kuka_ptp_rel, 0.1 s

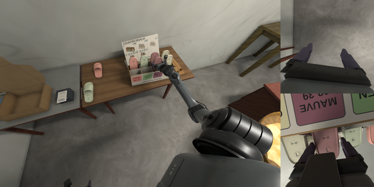R joints -2 29 27 89 -9 -36 -148, 537 -679 953, 74 -50 -45, 56 83 0, 88. L joints -29 7 0 133 31 -83 121, 326 328 867, 35 14 -93, -48 -82 -30, 94. Torso joints 469. Base. Head -49 60. Camera 204 -50 1585, 33 -37 -87, -75 -66 0

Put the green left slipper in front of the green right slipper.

R: PTP_REL {A1 -1.44, A2 -0.27, A3 1.06, A4 3.29, A5 -0.94, A6 -1.90, A7 0.98}
L: PTP_REL {A1 0.14, A2 0.11, A3 -0.11, A4 -0.07, A5 0.01, A6 -0.04, A7 0.13}
